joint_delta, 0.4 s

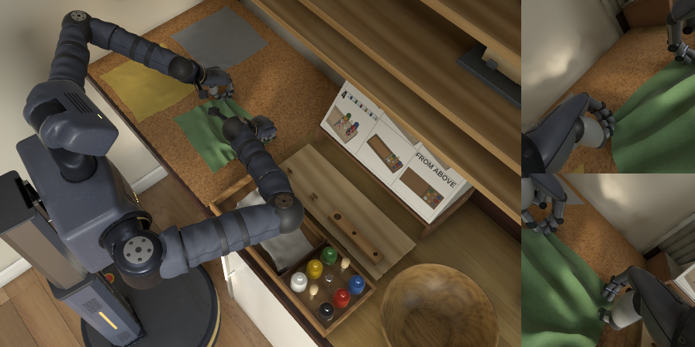R joints 87 15 -101 98 -135 66 -100, 547 54 16, 4 2 -100, 96 29 5, 19, tips 14 25 124, 24 58 126, 6 58 125, -10 40 66, -22 39 60. L joints 86 64 -102 116 44 -55 67, 540 257 13, 6 -1 -100, -100 6 -6, 0, tips 15 -44 121, 23 -57 124, 6 -55 123, -10 -42 56, -22 -41 51. Torso joints 700. Base. Camera 67 -691 1332, 27 42 -87, 84 -55 0

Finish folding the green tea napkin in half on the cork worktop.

R494498496491484491503482t501501500i500491500m500492500r500500500l500500500 L495494502493484501509500t502488495i499509497m500507497r499499499l500500500 B500500500
